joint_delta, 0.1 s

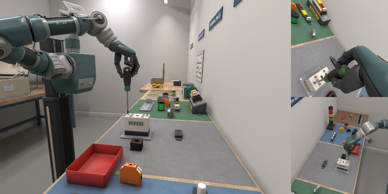R joints 123 69 -94 128 97 -66 27, 430 -134 265, 7 3 -100, 80 59 7, 24, tips 15 25 124, 22 63 124, 6 66 125, -10 43 56, -22 42 51. Torso joints 595. Base. Camera 713 -770 302, -30 94 -19, 95 30 0

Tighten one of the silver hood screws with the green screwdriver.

R551438461552370391843485t501525492i499490497m500487495r500499500l500500500 T499 B500500500
